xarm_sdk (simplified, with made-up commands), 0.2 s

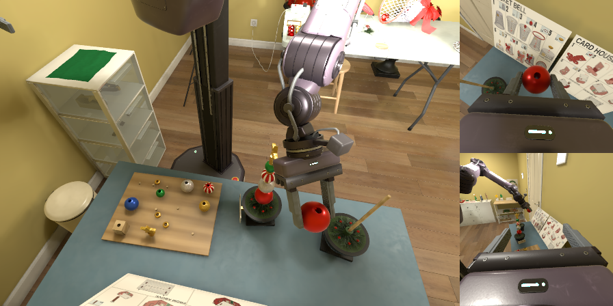R 528 -53 552, -17 98 -7, 98 17 10, 110. L 320 678 360, 37 57 -73, 85 -53 1, 56. Base. Camera 560 669 765, -49 -40 -78, -65 76 1
right.set_servo_cartesian([528.2, -53.1, 552.1, 126.3, -83.1, 153.6])
right.set_gripper_position(850)
left.set_servo_cartesian([319.7, 678.2, 360.0, 179.6, -42.9, 58.1])
left.set_gripper_position(436)
base.move(0.0, 0.0, 0.0)

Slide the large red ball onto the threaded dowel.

right.set_servo_cartesian([528.5, -53.0, 552.0, 125.7, -83.2, 154.2])
left.set_servo_cartesian([280.4, 710.2, 372.3, 180.0, -43.2, 60.3])
left.set_gripper_position(426)
base.move(0.0, -0.1, 0.0)
